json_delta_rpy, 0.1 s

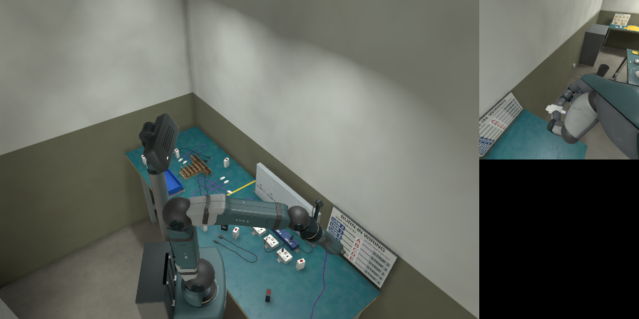R 527 1 640, 34 51 -79, 62 -75 -21, 4, tips 19 33 107, 18 59 109, 6 45 62. Base. Camera 139 -674 1617, 7 76 -65, 100 -8 1

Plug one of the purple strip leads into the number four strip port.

{"arm": {"grip": 0.00, "thumb": {"thumb_x": -1.0, "thumb_y": -4.0, "thumb_z": 3.0}, "index": {"index_x": -1.0, "index_y": 3.0, "index_z": 3.0}, "middle": {"middle_x": 0.0, "middle_y": 1.0, "middle_z": -1.1}}}
